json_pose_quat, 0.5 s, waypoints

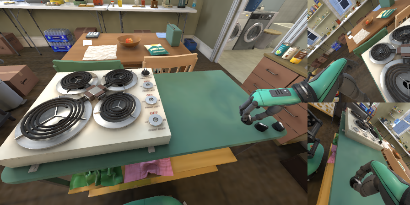R 369 -421 868, 0 -1 -100, 51 86 -1, 8, tips 15 34 124, 24 58 125, 7 56 125, -10 40 60, -21 40 54. L 516 380 1024, 0 0 -100, -100 0 0, 96, tips 15 12 123, 21 -106 124, 4 -106 125, -13 -107 122, -28 -104 102. Base. Head -10 33. Camera 192 -15 1194, 67 -14 -73, -17 -98 4
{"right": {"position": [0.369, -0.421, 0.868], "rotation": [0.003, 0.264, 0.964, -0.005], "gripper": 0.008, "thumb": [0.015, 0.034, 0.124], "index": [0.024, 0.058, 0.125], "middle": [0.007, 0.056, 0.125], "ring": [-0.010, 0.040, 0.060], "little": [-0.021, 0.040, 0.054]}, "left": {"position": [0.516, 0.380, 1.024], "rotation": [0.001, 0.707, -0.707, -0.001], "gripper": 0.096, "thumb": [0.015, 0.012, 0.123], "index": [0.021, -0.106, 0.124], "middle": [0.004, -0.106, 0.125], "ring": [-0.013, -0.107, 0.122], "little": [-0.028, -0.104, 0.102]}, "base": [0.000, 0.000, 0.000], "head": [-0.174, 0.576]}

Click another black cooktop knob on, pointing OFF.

{"right": {"position": [0.421, -0.309, 0.899], "rotation": [-0.002, 0.154, 0.988, -0.007], "gripper": 0.000, "thumb": [0.017, 0.048, 0.120], "index": [0.023, 0.052, 0.123], "middle": [0.006, 0.049, 0.122], "ring": [-0.010, 0.041, 0.057], "little": [-0.021, 0.041, 0.051]}, "left": {"position": [0.517, 0.380, 1.024]}}
